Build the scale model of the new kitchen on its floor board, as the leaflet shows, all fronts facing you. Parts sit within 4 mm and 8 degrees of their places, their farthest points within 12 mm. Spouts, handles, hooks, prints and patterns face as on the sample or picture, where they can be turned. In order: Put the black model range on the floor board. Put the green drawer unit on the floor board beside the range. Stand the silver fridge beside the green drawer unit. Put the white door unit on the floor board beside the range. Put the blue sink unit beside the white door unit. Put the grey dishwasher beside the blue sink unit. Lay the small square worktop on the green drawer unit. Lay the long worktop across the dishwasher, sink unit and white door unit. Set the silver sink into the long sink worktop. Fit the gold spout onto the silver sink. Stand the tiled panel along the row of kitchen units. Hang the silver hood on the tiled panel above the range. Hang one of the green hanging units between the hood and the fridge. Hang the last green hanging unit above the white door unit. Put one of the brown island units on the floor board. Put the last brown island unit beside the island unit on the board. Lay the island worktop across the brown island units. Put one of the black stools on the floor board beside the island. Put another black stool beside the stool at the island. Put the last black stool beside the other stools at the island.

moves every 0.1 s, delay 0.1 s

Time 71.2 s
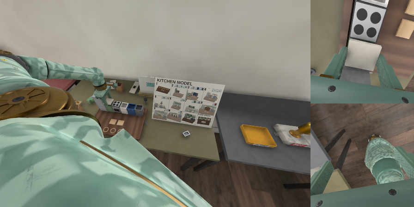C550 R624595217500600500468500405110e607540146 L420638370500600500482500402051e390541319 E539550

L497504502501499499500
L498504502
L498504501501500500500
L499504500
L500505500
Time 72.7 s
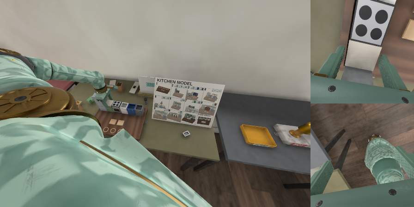C550 R624595217500600500468500405110e607540146 L419644371501600502483502402060e392542321 E539550

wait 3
L500498500
L500491500
L500483499
L501479499
L500480499
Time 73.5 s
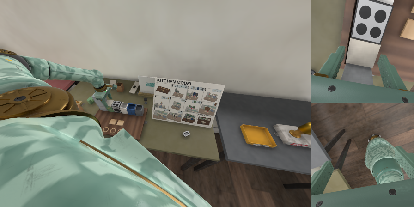C550 R624595217500600500468500405110e607540146 L419639370501600502483502402060e390541318 E539550

L500488500
hold
hold
hold
B500501499
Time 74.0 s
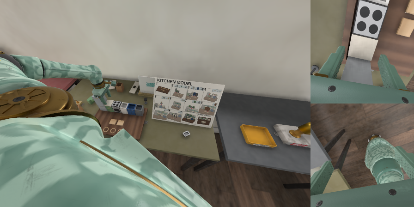C550 R624595217500600500468500405110e607540146 L419635370501600502483502402060e389540317 E539550

B503508491
B507520477
B512533462
B516543452
B519549445
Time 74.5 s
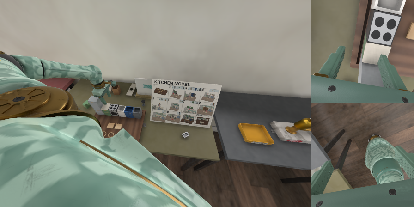C550 R624595217500600500468500405110e604540147 L419635371501600502483502402060e389540322 E539550

B519549445
B517543451
B512533463
B507520477
hold
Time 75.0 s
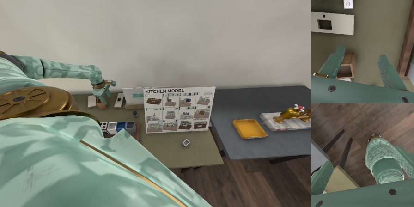C550 R624594217500600500468500405110e607540145 L419635370501600501483501402060e389540317 E539550

hold
hold
hold
hold
hold
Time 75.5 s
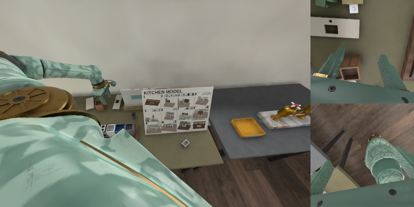C550 R624595217500600500468500405110e607540146 L419635370501600502483502402060e389540317 E539550

hold
hold
hold
hold
L501502505500495500500
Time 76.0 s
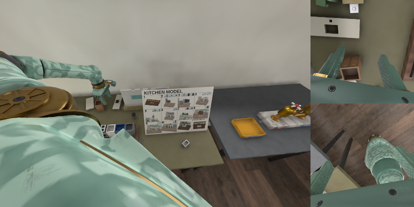C550 R624595217500600500468500405110e607540146 L419635370501600502483502402060e389540317 E539550

L502505511500487500500
L504509518500476500500
L504511522500467500503
L504513523500460500500
L504513522501458500500
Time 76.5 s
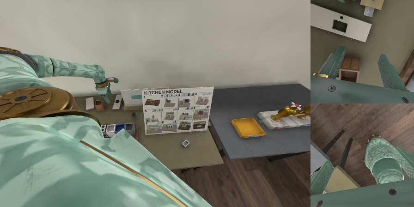C550 R624595217500600500468500405110e607540146 L421639379500600501522501403063e396543325 E539550

L503513520501457501500
L503514518500456500500
L504516517500456500500
L503518517501456500500
L502520515501459500500e525512516
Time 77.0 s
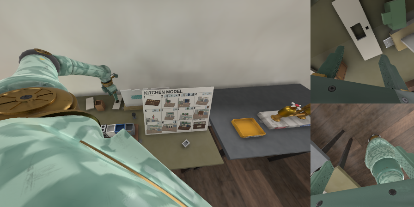C550 R624595217500600500468500405110e607540146 L423648389500600500586500449063e407549335 E539550

L502522512501462500500
L502519508501472500500
L501515503500483500500
L500508501500492500500
hold
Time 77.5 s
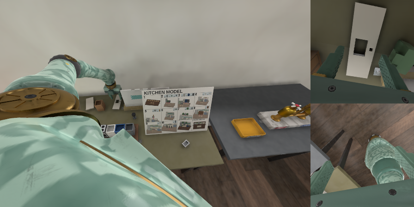C550 R624595217500600500468500405110e607540146 L424658393500600499600500500063e417555339 E539550

L500499500501500500500
L500499500
hold
L500501499
L500505499
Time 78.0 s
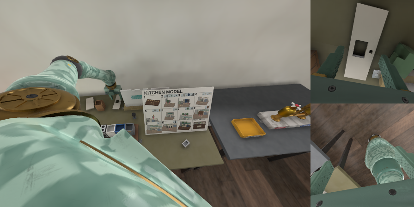C550 R624595217500600500468500405110e607540146 L424658393500600500600500500063e416555339 E539550

L500511498500500499500
L500515499
L500517500
L501514500
L500509499500500500484
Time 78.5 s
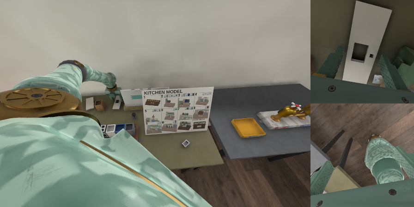C550 R624595217500600500468500405110e607540146 L424665393501600500600499500063e421562339 E539550

L500504500
hold
hold
L500499500
L499493499500500500494
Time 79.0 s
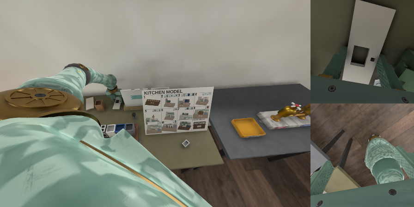C550 R624595217500600500468500405110e607540146 L424666393501600500600499500052e421562339 E539550

L499483498500499500500
L498467492500496500500
L498456483500492500500
L497450471499487500500
L498451461499484500500
